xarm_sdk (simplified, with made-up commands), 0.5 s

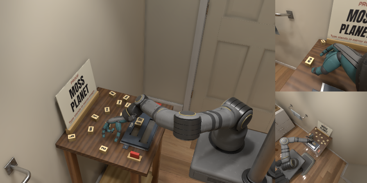R 545 138 56, 4 64 -76, 100 -6 0, 31, tips 13 9 105, 13 69 105, 5 36 62. Base. Camera 158 845 1021, 26 -71 -66, -94 -35 1
arm.set_servo_cartesian([545.1, 138.0, 56.1, -179.7, -40.1, 86.4])
arm.set_gripper_position(330)
arm.move_thumb(12.6, 8.6, 104.5)
arm.move_index(13.2, 69.0, 105.2)
arm.move_middle(5.3, 36.2, 62.4)
base.move(0.0, 0.0, 0.0)

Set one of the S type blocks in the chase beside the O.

arm.set_servo_cartesian([556.5, 160.7, 44.0, -180.0, -39.8, 86.2])
arm.set_gripper_position(336)
arm.move_thumb(12.4, 8.8, 104.5)
arm.move_index(12.2, 69.9, 105.2)
arm.move_middle(5.3, 36.2, 61.8)
base.move(0.0, 0.2, 0.0)
